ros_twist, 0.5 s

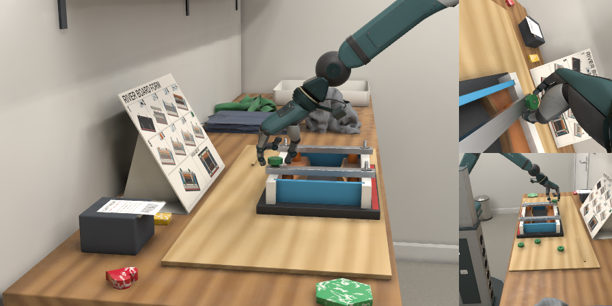R 80 -604 112, -27 -12 -96, 40 -92 0, 27, tips 15 18 125, 15 76 125, 6 43 74. Base. Camera 1499 -443 462, -96 -18 -23, -18 98 -1

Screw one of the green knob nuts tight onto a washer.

twist: {linear: {x: 0.000, y: 0.000, z: 0.000}, angular: {x: 0.00, y: 0.00, z: 0.00}}
gripper: {position: 0.015}
thumb: {thumb_x: 0.001, thumb_y: 0.017, thumb_z: 0.001}
index: {index_x: 0.000, index_y: -0.018, index_z: 0.000}
middle: {middle_x: 0.000, middle_y: 0.000, middle_z: 0.000}
cmd_vel: {linear: {x: 0.000, y: 0.000}, angular: {z: 0.000}}
